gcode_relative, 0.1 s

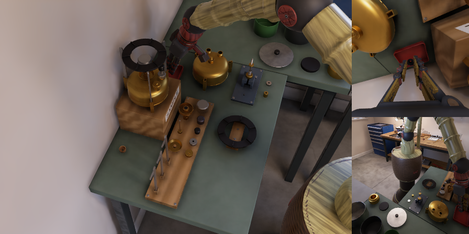R 789 -59 82, 35 4 -94, -11 99 0, 19. Camera 83 616 1162, 41 -40 -82, -71 -70 -2

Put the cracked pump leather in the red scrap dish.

G91 G1 X1.2 Y0.2 Z-2.4 A0.0 B0.0 C0.0 S17.7
